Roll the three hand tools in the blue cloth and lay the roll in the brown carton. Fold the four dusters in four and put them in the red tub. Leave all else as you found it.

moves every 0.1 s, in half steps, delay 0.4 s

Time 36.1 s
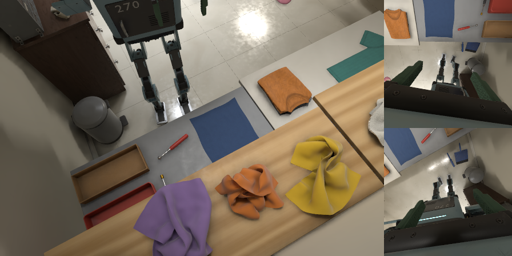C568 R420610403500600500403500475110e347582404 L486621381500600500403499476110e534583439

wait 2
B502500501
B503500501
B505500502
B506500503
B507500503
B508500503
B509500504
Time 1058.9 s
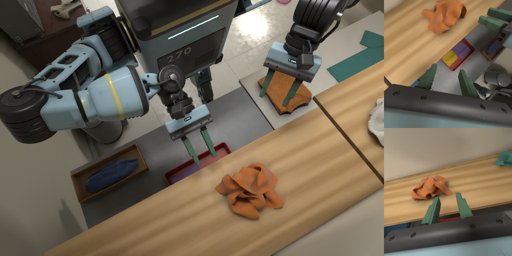C568 R500649288540544420410500456036e407608305 L543636323476586456412500547050e597588413

R503504497497500500500
R508516491493500496500
R511526483490500494500
R511526483487500494500
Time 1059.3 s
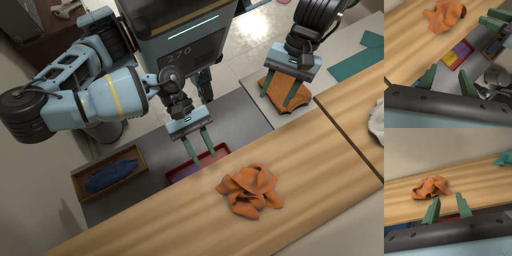C568 R499649288540544420410500456036e407608305 L543636323476586456412500547050e598588413

R511524483487500494500
R513526485487500494500
R510524485487500494500e519520490
R510524485490500494500e518518491
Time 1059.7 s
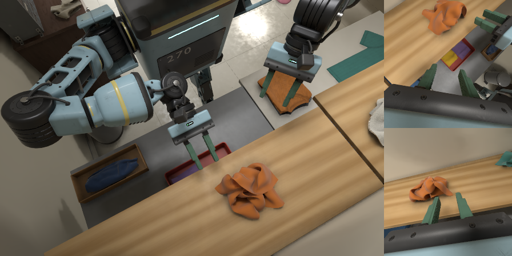C568 R501653286541538417410500456036e409611304 L543636323476586456412500547050e598588413

R510520488491500495500
R505510494
hold
hold
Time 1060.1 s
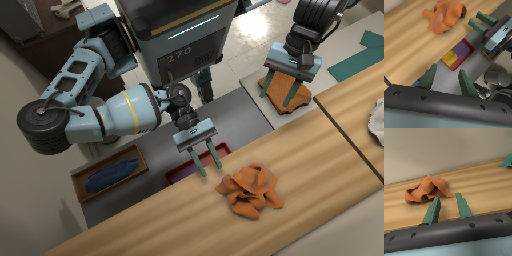C568 R504658282542528414410500456036e413616301 L543636323476586456412500547050e598588413

hold
hold
hold
hold
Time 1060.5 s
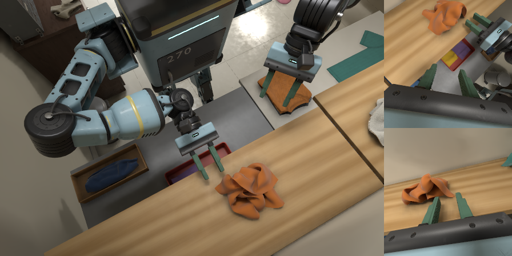C568 R505660281543525413410500456036e415618300 L543636323476586456412500547050e598588413

R499498502
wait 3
R503500497
R504502493
R505504491
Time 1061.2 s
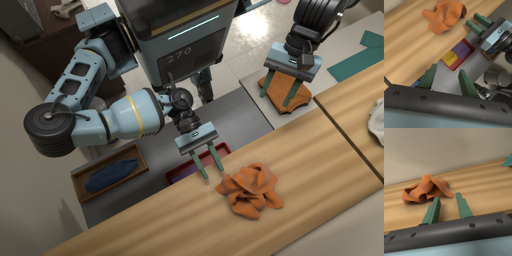C568 R505660281543525413410500456036e415618300 L543636323476586456412500547050e598588413

R503504490
R503502490
R503502490
R505504491
R505504491
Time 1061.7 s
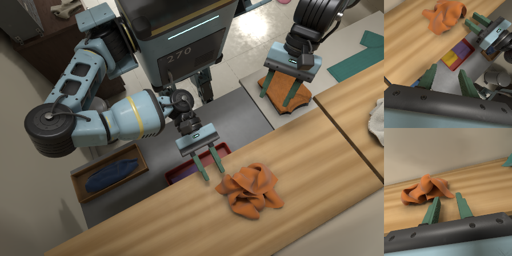C568 R505660280543525413410500456036e415618300 L543636323476586456412500547050e598588413

R505502491
R505502491
R505504491
R506504490e503496500
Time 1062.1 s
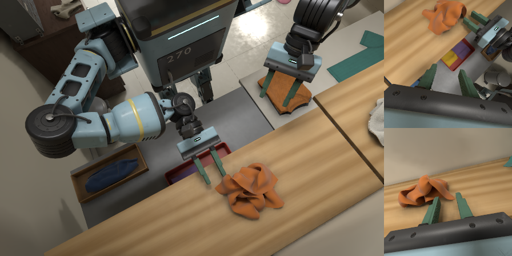C568 R506661278543525413410500456036e415619300 L543636323476586456412500547050e598588413

R505504488
R505502491
R505504491
R505502491
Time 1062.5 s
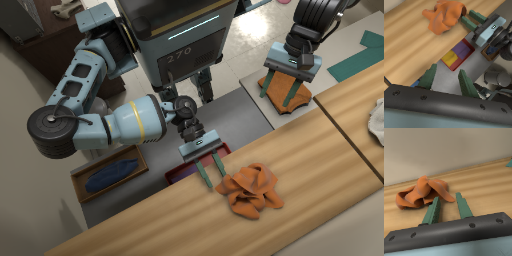C568 R507661276543525413410500456036e415620299 L543636323476586456412500547050e598588413

R503502490
R505502491
R505504491
R504502493
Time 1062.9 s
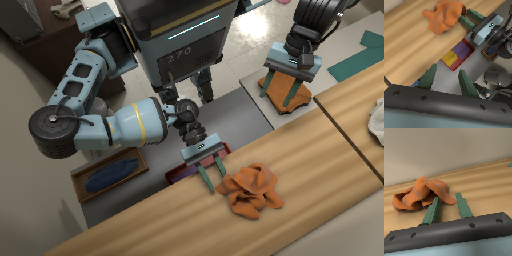C568 R508662273543525413410500456036e416620299 L543636323476586456412500547050e598588413

hold
hold
hold
hold
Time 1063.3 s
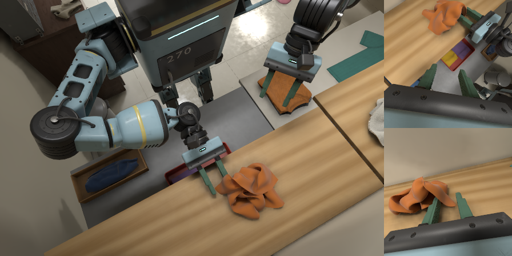C568 R509663271543525413410500456036e417620299 L543636323476586456412500547050e598588413

R502500501500500500494
R503500503
R503500503500500500494
R504500501
R503500500500500500494
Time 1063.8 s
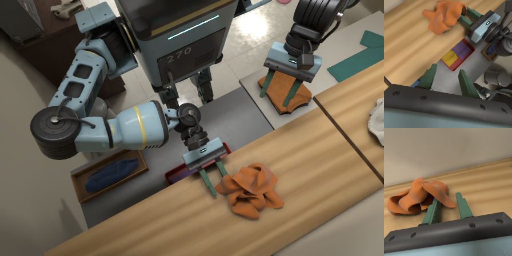C568 R510663271543525413410500456035e417621299 L543636323476586456412500547050e598588413

hold
R500500500500500500497
hold
hold
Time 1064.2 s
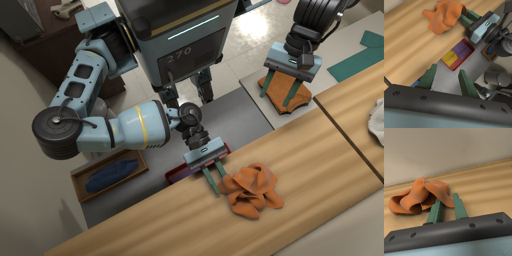C568 R510663271543525413410500456018e417621299 L543636323476586456412500547050e598588413

R500500500500500500495
hold
R500500500500500500497
hold
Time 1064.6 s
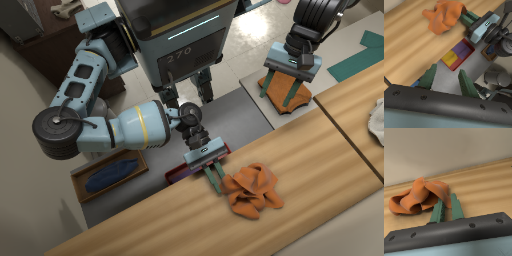C568 R510663271543525413410500456014e418621299 L543636323476586456412500547050e598588413

R500500500500500500497
hold
hold
R500500500500500500504
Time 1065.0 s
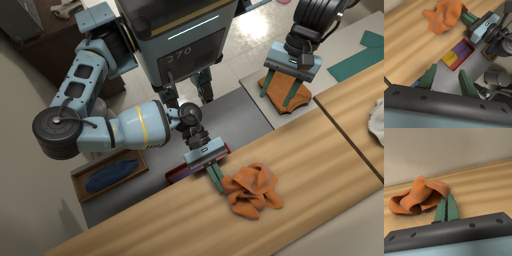C568 R510663271543525413410500456003e418621299 L543636323476586456412500547050e598588413

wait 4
R497480503507500504500e491476508
R493458505515500507500e480458515
R491448508518500510500e477454518
R492456509518500510500e482460516
R496452507519498508500e482460519
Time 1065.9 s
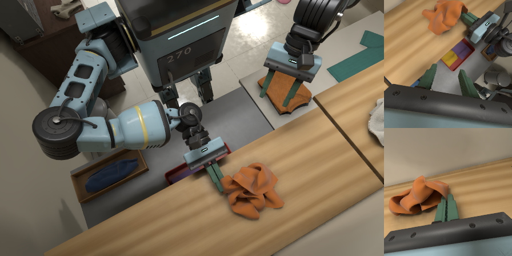C568 R510663271543525413410500456002e418621299 L543636323476586456412500547050e598588413

R496450507522498508500
R495452509523496506500
R497456510525494505500
R497452510525494505500
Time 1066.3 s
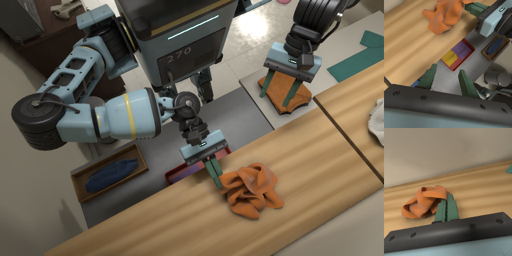C568 R509653273541538417410499456002e413612302 L543636323476586456412500547050e598588412

R497452510525494508500
R497452510525494508500e494472516
R497452510525494505500e496474515
R495452512525494505500
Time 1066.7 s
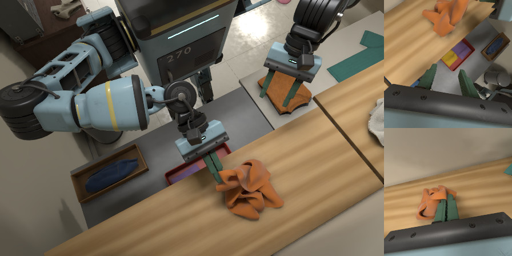C568 R508641275541555428412503453002e409605306 L543636323476586456412500547050e598588413

R495452512526494506500
R498450512526494506500
R497456510523494506500
R499474507513496503500
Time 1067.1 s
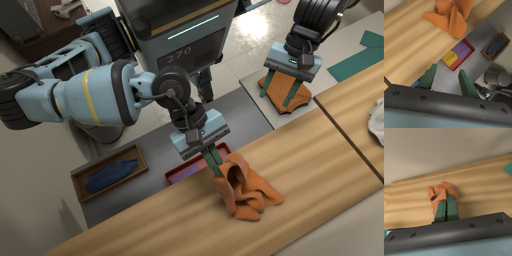C568 R507630278541570442414508449002e407599310 L543636323476586456412500547050e598588412

R500492503
hold
hold
hold
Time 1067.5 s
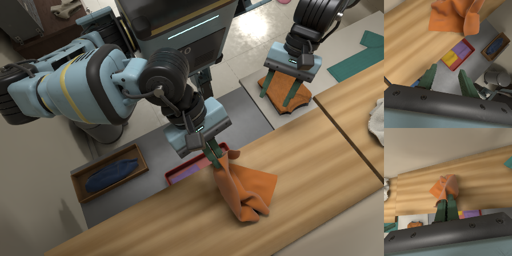C568 R506620280540581457416514447002e409596311 L543636323476586456412500547050e598588413

hold
hold
hold
hold
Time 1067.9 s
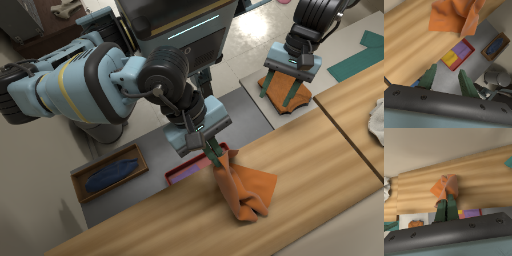C568 R506620280540581457416514447002e410596311 L543636323476586456412500547050e598588413

hold
hold
hold
hold
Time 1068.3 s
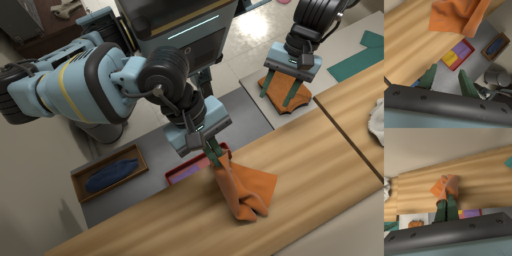C568 R506620280540581457416514447002e410596311 L543636323476586456412500547050e598588413

hold
hold
hold
R496492505504500501500 L492510504495502503505
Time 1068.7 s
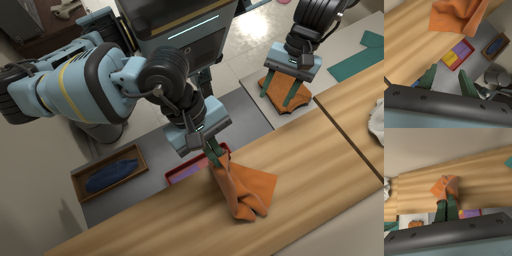C568 R506620280540581457416514447002e410596311 L543636323476586456412500547050e598588413

R495486509506500502500 L481522507488506508500
R497482513507498504500 L479526509487508510500
R497482513507498504500 L481524510487506510500
R495482512507500501500 L479524509487506510500
R494484510507500501500 L478524508485508511500
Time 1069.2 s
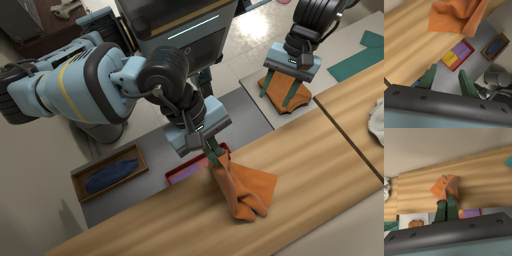C568 R506619281540582458416514448002e410596311 L542637323475585454412500548052e598588413

R494484510507500504500 L478524508485508511500e515516510
R495484512507500504500 L479524509487508510500e509510508
R495482512507500501500 L481524510487508510500
R494482510507500501500 L482524509487506510500
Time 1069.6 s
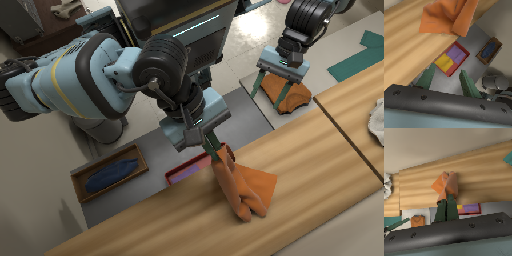C568 R505616283539584463416515448002e411594312 L537642325467578447415499552055e602592415

R494484510507498504500e504488508 L479524509487506510500
R494484510507498504500 L479522509484508510500e510520498
R495482512507500501500 L479522509484508510500e519534495
R495484512507500501500 L481524510487506510500e521538491
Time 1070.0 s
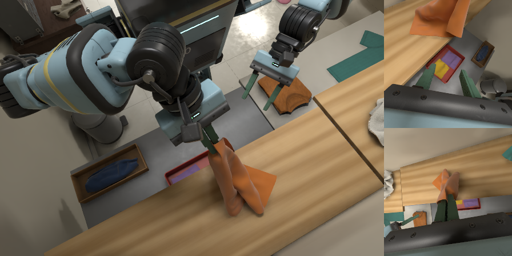C568 R504612286537587468416517449002e412593313 L533648327457569442418498558055e605595417

R495482512506500502500 L478522510487508510500
R494484510506500502500 L481520510487508510500
R496488507504500501500 L489510507
hold
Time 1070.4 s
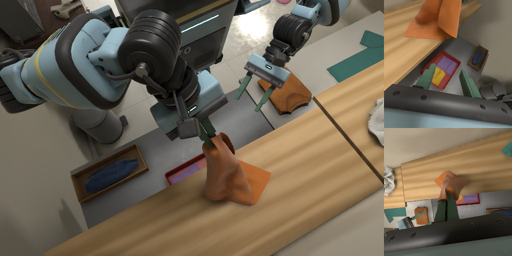C568 R502608288536589473416518449002e413591314 L528653329450559437422499562055e608600417

L498500499
hold
hold
hold
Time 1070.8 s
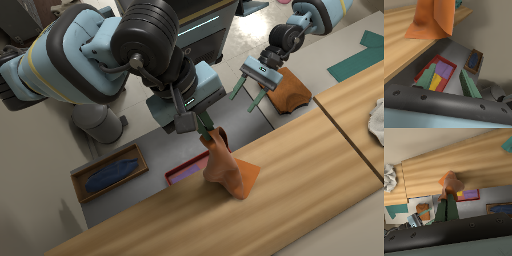C568 R501605290535591477416519450002e414590315 L525657331443550435424500566055e612610416

hold
hold
hold
hold
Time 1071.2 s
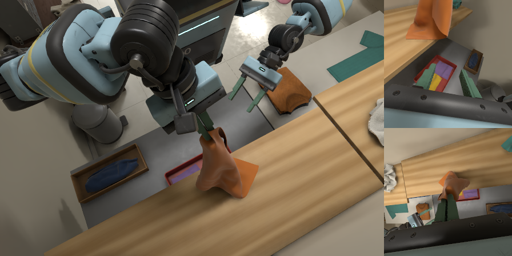C568 R501605290534591477416519450002e414590315 L525657331443550435424500566055e612610416

L500500500499500502500
hold
L500502500500500500500
L500500500
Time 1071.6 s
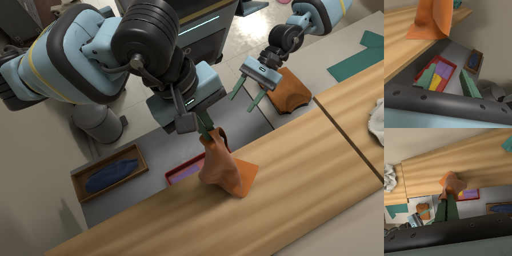C568 R501605290534591477416519450002e414590315 L525657331443550435424500566055e612610416

hold
hold
hold
hold
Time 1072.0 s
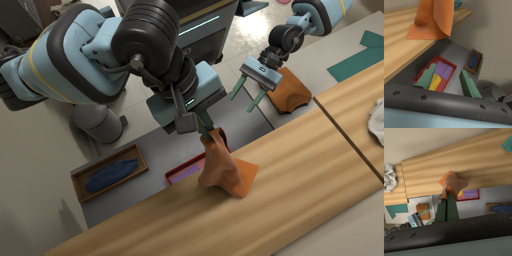C568 R501605290534591477416519450002e414590315 L525657331443550435424500566055e613610416

hold
hold
hold
hold
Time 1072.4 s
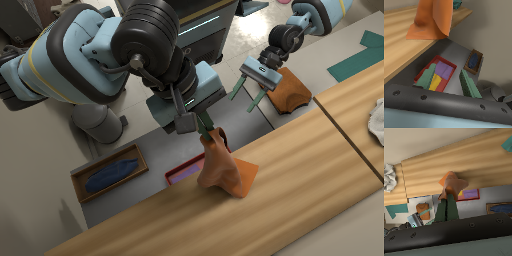C568 R501605290534591477416519450002e414590315 L525657331443550435424500566055e613610416

hold
hold
hold
hold
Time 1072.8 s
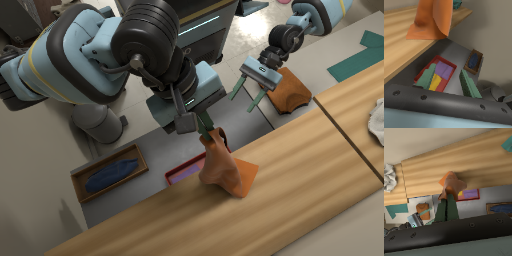C568 R501605290534591477416519450002e414590315 L525657331443550435424500566055e613610416

hold
R495500512496490505500 L502502501
R491500524492480506500 L502504504500502500500
R490500528492478506500 L500504506
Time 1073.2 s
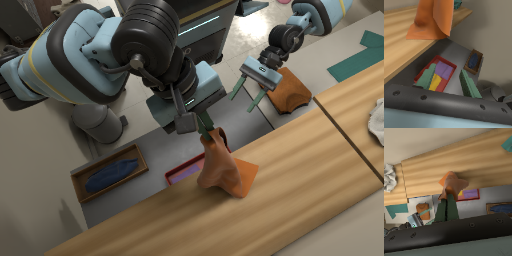C568 R501605290534591477416519450002e414590315 L525657331443550435424500566055e613610416

R490500528492478509500 L499502504500502500500
R490500528492478509500e491492508 L502504504500502500500
R491500526492478509500 L503504503500502500500
R489500525491478508500 L502504504500502500500
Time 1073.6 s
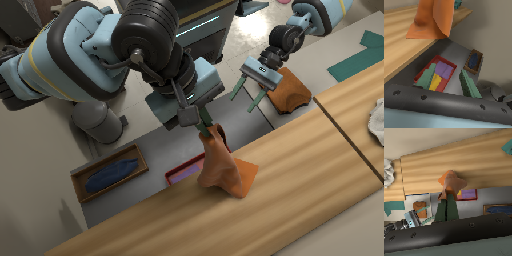C568 R500605293534591476419515443002e413590315 L525658331443550435425500566055e613610416

R491504524492478506500 L502506504500502500500
R491502524492478506500 L500504503500502500500
R492500522492478509500 L500504503500502500500
R493500520492478509500 L502504504500504500500
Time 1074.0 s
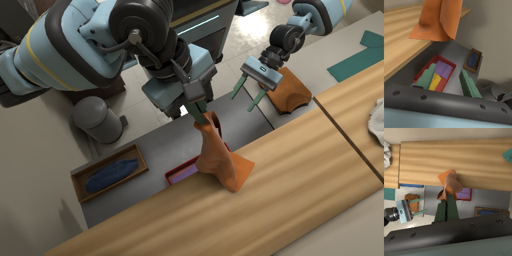C568 R498605299532592476429506430002e411588316 L525658332442550436426500567055e613610417

R495502522491478508500 L502504504
R495502519491478508500 L500504503500502500500
R494502516491480508500 L500504503
R496502515492480509500 L502504504500502500500
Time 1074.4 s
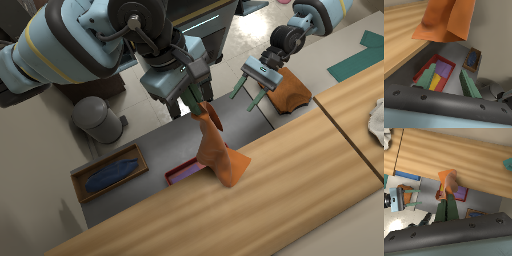C568 R496605303531592476440499420002e410589316 L525659333441550437427500568055e613610417

R496502515492478509500 L502506504
R497502513494478508500e500496503 L500504503500502500500
R498502512494478508500e500496503 L500504503500502500500
R498502512495478509500e502498501 L500504503500502500500
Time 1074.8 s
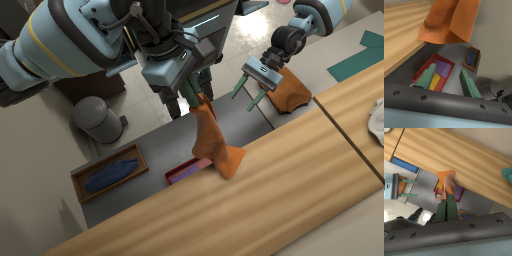C568 R495606308529592474455490411002e409589316 L526660334440550438428500570055e613609418

R498506512497478510500 L502506504500502500500
R498506512497478510500 L500504503500504500500
R498506512497476510500 L500504503
R497508510495476509500 L500506503
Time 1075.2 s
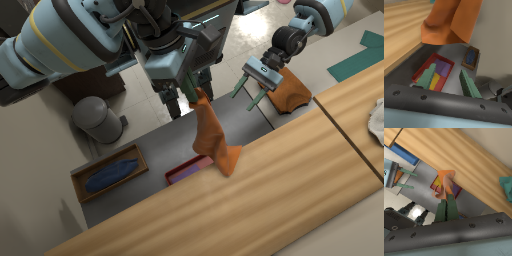C568 R494606311528592474473481406002e409588317 L526661334439550439429500571055e613609418

R498508509495478509500 L500506503500502500500
R498508509497478510500 L500504503
R498508512495478512500 L502504501500502500500
R499510510494478510500 L503506503
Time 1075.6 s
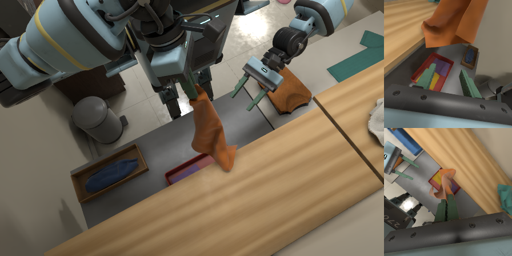C568 R494607314525594476491477403002e410589316 L526662335437550440431500572055e612607418

R499510510495478509500 L500504503500502500500
R498512509497478510500 L500506503
R498512509497478510500 L500506503500504500500
R499512507497478510500e502498501 L500506503
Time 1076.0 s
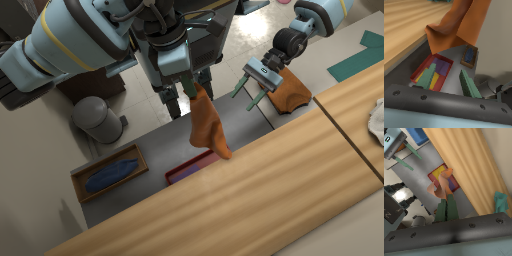C568 R493609316522595476510474404002e412589315 L526664336436550441432500573055e612607418

R499512507497478510500e502498501 L502504501
R499514507495478509500 L502506504501502498500
R499514507495478509500 L500506503
R500514506497478510500 L499504502500502500500
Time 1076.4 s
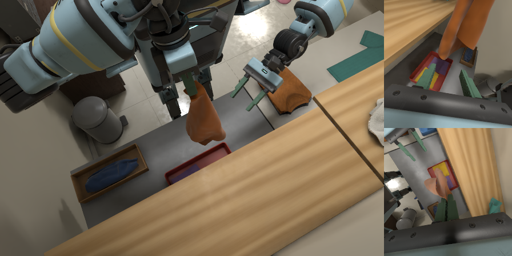C568 R493612318519595477528472408002e413590314 L526665336435550442433500574055e611605418

R502516504497478510500 L502506501
R500516506495476509500 L502504501500502500500
R500516506495476509500 L500506503500504500500
R500516503497478510500 L500506503
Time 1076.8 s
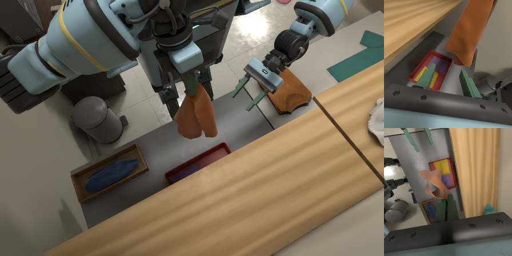C568 R493615319516596476545472415002e414591314 L527666337435550443434500575055e610603418

R500516503497478510500e505494504 L502506501500502500500
R503516503497478510500e497486510 L502508501
R502514504495480509500e499490507 L500506503500502500500
R502512501498488506500
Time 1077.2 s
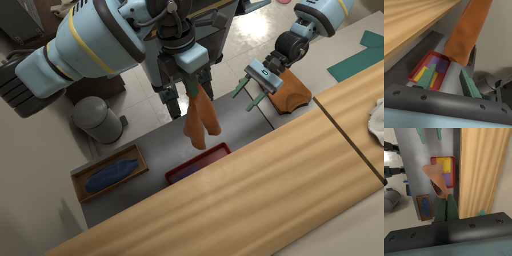C568 R493618320513596476562473426002e416592312 L527667337433550444436500577055e608600417

R498502499499496502500
hold
hold
hold
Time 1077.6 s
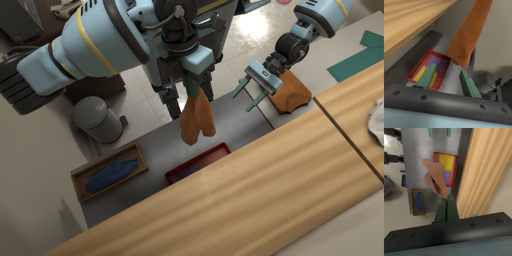C568 R493622321510596475575476438002e417591313 L527669338433550445437500578055e607600416

hold
hold
L499500502
hold
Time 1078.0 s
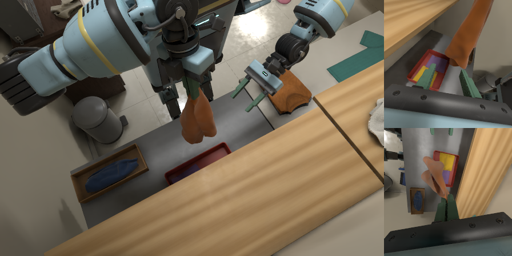C568 R493622321509596475576477439002e417591313 L527669338433550446437500578055e607599416

hold
hold
hold
hold
